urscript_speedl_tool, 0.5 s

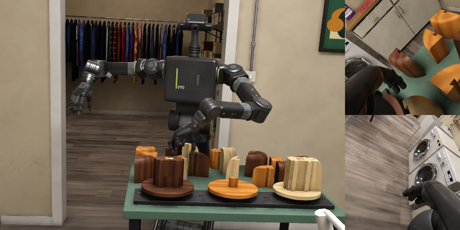R -406 362 1795, 0 100 0, -29 0 -96, 96, tips 15 -12 123, 21 106 124, 4 106 125, -13 107 122, -28 104 102. L 67 469 1561, 0 100 0, 99 0 -16, 63, tips 15 -7 125, 24 -86 126, 6 -86 126, -10 -40 66, -22 -39 60. Base. Camera 623, 1 20 98, 100 -5 0

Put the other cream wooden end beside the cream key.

speedl(in_tool([0.000, 0.000, 0.000, 0.00, 0.00, 0.00]), a=5) # right
rq_move(0) # right
set_thumb([0.000, 0.000, 0.000]) # right
set_index([0.000, 0.000, 0.000]) # right
set_middle([0.000, 0.000, 0.000]) # right
set_ring([0.000, 0.000, 0.000]) # right
set_little([0.000, 0.000, 0.000]) # right
speedl(in_tool([0.006, -0.002, 0.079, 0.02, 0.00, 0.02]), a=5) # left
rq_move(110) # left
set_thumb([-0.001, -0.008, 0.000]) # left
set_index([0.000, 0.008, 0.000]) # left
set_middle([0.000, 0.013, 0.000]) # left
set_ring([0.000, 0.000, 0.000]) # left
set_little([0.000, 0.000, 0.000]) # left
set_base([0.000, 0.000, 0.000])
